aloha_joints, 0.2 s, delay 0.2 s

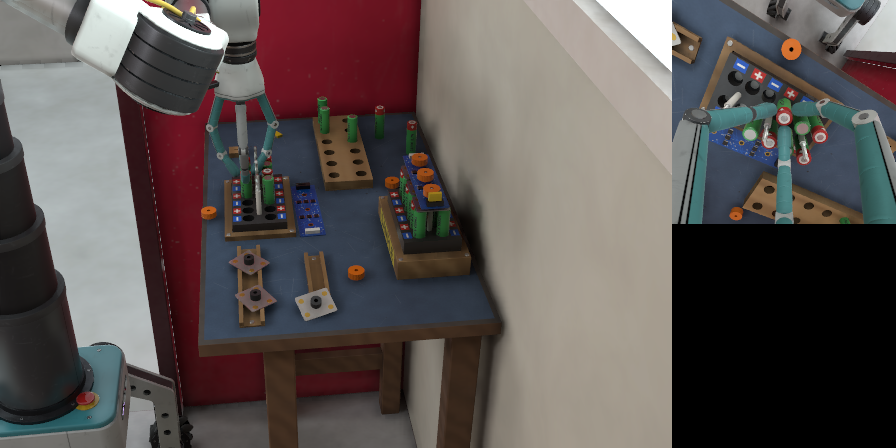R joints 66 31 -99 120 61 -83 4, 416 -19 68, 0 0 -100, 2 100 0, 20, tips 0 -16 199, 14 9 200, -15 9 199. Torso joints 455. Camera 410 -1320 804, 10 83 -55, 99 -12 -1
[1.155, 0.539, -1.721, 2.098, 1.072, -1.450, 0.065, 0.12, 0.000, -0.016, 0.199, 0.014, 0.009, 0.200, -0.015, 0.009, 0.199, 0.455]

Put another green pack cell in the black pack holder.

[1.242, 0.527, -1.662, 2.133, 1.190, -1.509, 0.096, 0.12, 0.000, -0.017, 0.199, 0.014, 0.009, 0.200, -0.015, 0.008, 0.199, 0.455]
